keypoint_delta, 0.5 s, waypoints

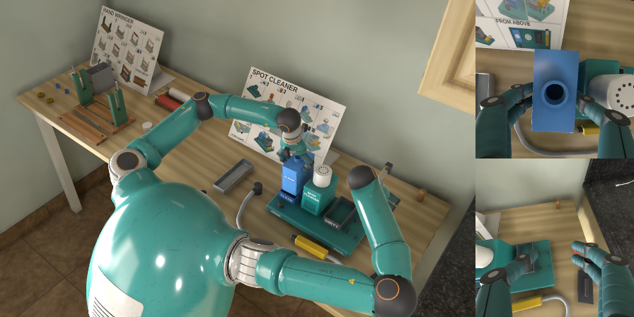R 411 969 860, 46 77 45, 70 0 -72, 51, tips 0 -35 145, 12 34 146, -12 34 146. L 200 1049 1076, 21 96 19, 78 -5 -62, 52, tips 0 34 145, 12 -35 146, -12 -35 146. Base. Camera 1219, 0 69 72, 100 0 0

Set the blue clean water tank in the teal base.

R500500500497500503503500497t500500500i500500500m500500500 L492510500497496508520499490t500471491i500523494m500523494
